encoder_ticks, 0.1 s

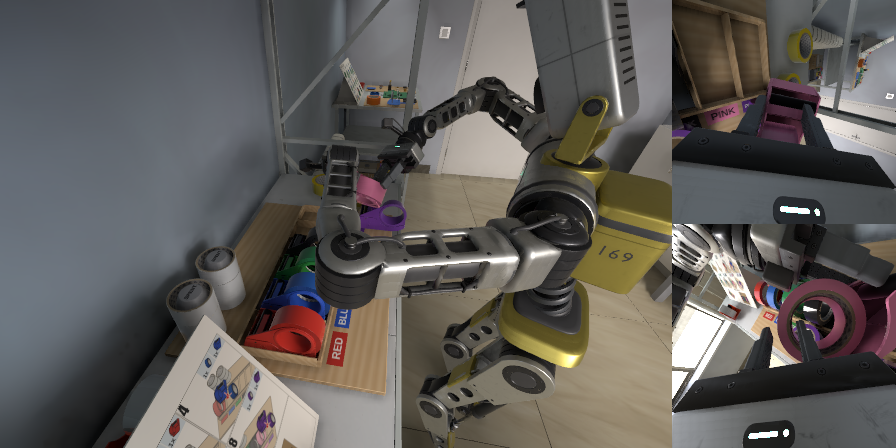R joints 107 39 -106 117 122 -19 2, 403 55 235, 12 88 -47, 86 -32 -39, 34. L joints 92 48 -87 107 88 -45 75, 516 66 206, 43 -62 -65, 5 -71 71, 49. Torso joints 448. Base. Camera 115 680 605, 45 -67 -59, -83 -56 1
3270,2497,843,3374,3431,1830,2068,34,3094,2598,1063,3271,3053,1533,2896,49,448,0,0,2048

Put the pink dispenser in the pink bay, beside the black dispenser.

3267,2509,859,3376,3440,1811,2059,34,3107,2592,1060,3268,3041,1517,2914,30,448,0,0,2048
